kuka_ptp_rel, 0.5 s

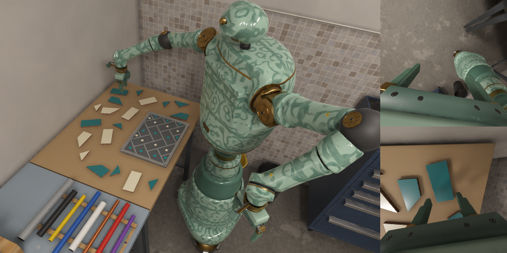R joints 44 65 -61 52 107 -76 35, 394 -621 846, 0 0 -100, -52 -86 0, 59. L joints 2 126 -46 138 93 -37 45, 212 441 997, 0 0 -100, -1 -100 0, 110. Torso joints 406. Base. Camera 599 713 1808, -33 -64 -69, -92 39 8

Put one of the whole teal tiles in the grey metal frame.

R: PTP_REL {A1 -0.20, A2 -3.81, A3 0.47, A4 -6.54, A5 -0.69, A6 1.64, A7 -4.08}
L: PTP_REL {A1 0.04, A2 0.02, A3 -0.08, A4 0.01, A5 -0.02, A6 0.05, A7 -0.05}
